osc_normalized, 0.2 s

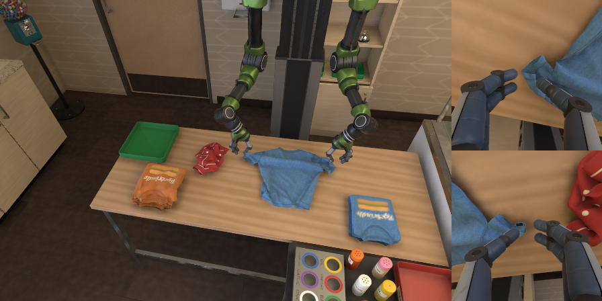R 377 -230 85, 0 0 -100, -7 -100 0, 21, tips 0 -20 146, 12 19 147, -12 19 147. L 351 232 82, 0 0 -100, 21 -98 0, 28, tips 0 23 145, 12 -22 146, -12 -22 147. Base. Camera 1380 -18 1190, -66 -19 -73, -22 97 -6

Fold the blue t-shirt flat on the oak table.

[0.061, 0.027, 0.002, -0.001, 0.002, -0.015, 0.67, 0.000, 0.000, 0.000, 0.000, 0.000, 0.000, 0.000, 0.000, 0.000, 0.051, -0.017, 0.005, 0.000, 0.000, 0.000, 0.56, 0.000, 0.000, 0.000, 0.000, 0.000, 0.000, 0.000, 0.000, 0.000, 0.000, 0.000, 0.000]
